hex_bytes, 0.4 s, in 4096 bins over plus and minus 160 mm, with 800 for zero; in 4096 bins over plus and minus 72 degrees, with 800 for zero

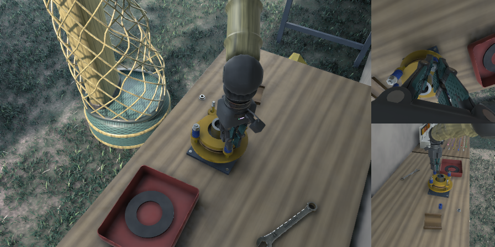R 121 664 496, 0 100 1, -93 1 -36, 13. Camera 815, 0 77 64, 100 0 0

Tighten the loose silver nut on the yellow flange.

7F77F08027FE804CD5FFF
